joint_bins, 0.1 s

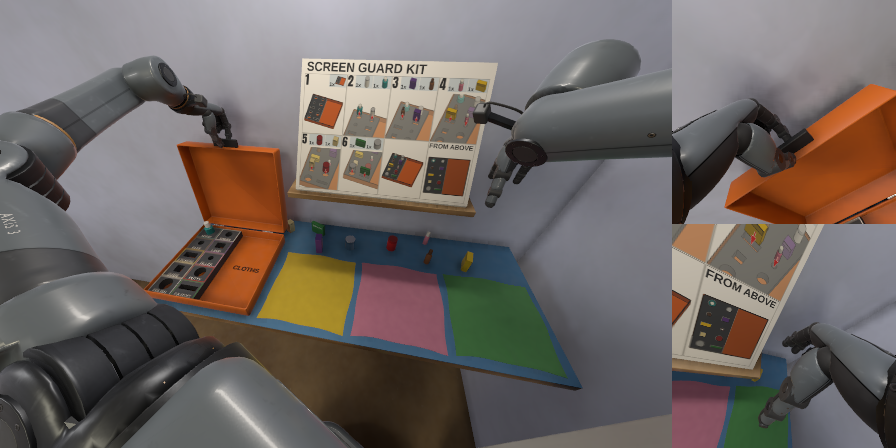R joints 141 40 -125 99 105 -47 77, 629 5 377, 0 0 -100, 100 0 0, 96, tips 17 -13 122, 29 106 123, 6 107 125, -18 107 121. L joints -41 103 37 54 -65 53 162, 481 725 359, 11 5 -99, -90 -41 -13, 5, tips 17 -31 124, 25 -62 125, 6 -43 75, -13 -41 66. Torso joints 666. Base. Head 35 42. Camera 119 48 628, 61 43 -67, 57 -82 0

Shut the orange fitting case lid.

128 128 128 128 128 128 128 255 128 128 128 128 128 128 128 128 128 128 128 128 126 116 143 140 113 130 132 13 128 128 128 128 128 128 128 128 128 128 128 128 128 128 128 128 128 128
